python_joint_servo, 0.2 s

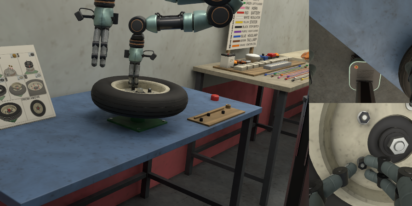R joints 26 10 55 9 -82 -95, 547 -326 148, 0 0 -100, 1 100 0, 10, tips 0 -14 145, 12 13 146, -12 13 146. L joints 49 -15 46 -10 -96 101, 638 90 314, 0 0 -100, 0 -100 0, 126, tips 0 75 145, 12 -74 147, -12 -74 147. Torso joints 939. Base. Camera 506 1303 528, -3 -96 -27, -100 1 9
right.servo_j([0.460, 0.169, 0.962, 0.155, -1.427, -1.654])
right.gripper.move(0.010)
right.move_thumb(0.000, -0.014, 0.145)
right.move_index(0.012, 0.013, 0.146)
right.move_middle(-0.012, 0.013, 0.146)
left.servo_j([0.857, -0.265, 0.800, -0.174, -1.672, 1.756])
left.gripper.move(0.126)
left.move_thumb(0.000, 0.075, 0.145)
left.move_index(0.012, -0.074, 0.147)
left.move_middle(-0.012, -0.074, 0.147)
torso.move(0.939)
base.move(0.000, 0.000, 0.000)

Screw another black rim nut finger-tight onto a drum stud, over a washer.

right.servo_j([0.461, 0.167, 0.959, 0.152, -1.420, -2.168])
right.move_middle(-0.012, 0.012, 0.146)
